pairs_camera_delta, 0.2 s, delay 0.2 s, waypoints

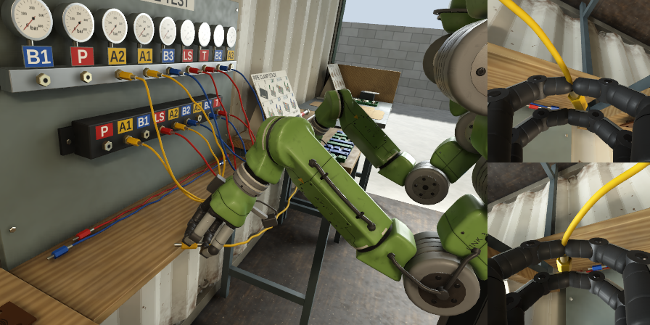R 151 -12 1080, -45 60 66, -73 17 -66, 0, tips 18 -9 130, 18 4 130, -18 5 132, -18 -5 132. L -91 146 600, -63 72 30, -2 36 -93, 0, tips 18 10 130, 18 -5 130, -18 -5 132, -18 5 132. Base. Camera 452, 10 -93 -36

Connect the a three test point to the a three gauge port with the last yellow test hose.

R: position x=+1 y=-96 z=-32 rotation rx=+0.0 ry=-0.2 rz=-0.3 thumb thumb_x=+0 thumb_y=+12 thumb_z=-8 index index_x=+0 index_y=-19 index_z=-14 middle middle_x=+0 middle_y=-24 middle_z=-18 ring ring_x=+0 ring_y=+23 ring_z=-17 | L: position x=+3 y=-93 z=-22 rotation rx=+0.0 ry=+0.3 rz=-0.2 thumb thumb_x=+0 thumb_y=-13 thumb_z=-9 index index_x=+0 index_y=+20 index_z=-15 middle middle_x=+0 middle_y=+24 middle_z=-19 ring ring_x=+0 ring_y=-24 ring_z=-18 | base forward=+0 left=+0 turn_left=+0.0
